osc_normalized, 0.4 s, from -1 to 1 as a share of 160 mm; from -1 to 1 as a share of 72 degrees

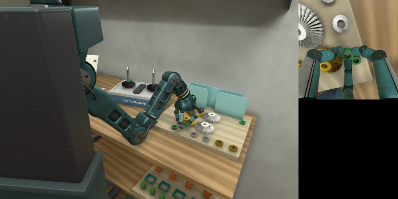R 348 -356 861, 0 0 -100, -16 99 0, 21, tips 0 -20 152, 14 8 151, -17 10 151. Base. Camera -393 -259 1366, 89 8 -45, 9 -100 0

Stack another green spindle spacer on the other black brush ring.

[0.446, 0.186, 0.267, 0.005, -0.003, 0.105, 0.92, 0.000, 0.000, 0.000, 0.000, 0.000, 0.000, 0.000, 0.000, 0.000, 0.000, 0.000, 0.000]
